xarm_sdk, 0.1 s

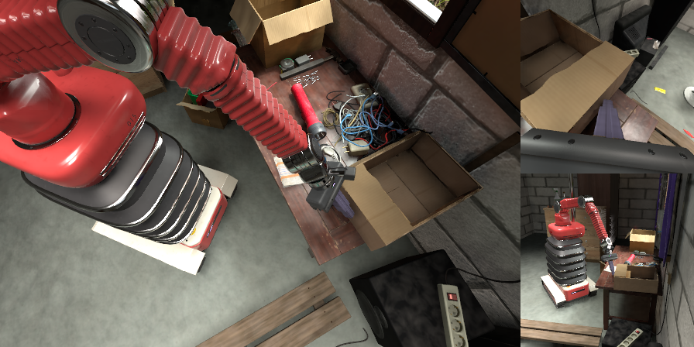R 811 106 74, 60 -10 -79, -17 -99 -1, 0. Camera 696 -145 791, -22 36 -91, 93 36 -9
arm.set_servo_cartesian([811.1, 105.6, 74.0, -179.3, -37.6, -10.3])
arm.set_gripper_position(0)

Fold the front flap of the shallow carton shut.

arm.set_servo_cartesian([808.4, 102.8, 78.4, -179.2, -37.6, -10.2])
arm.set_gripper_position(2)
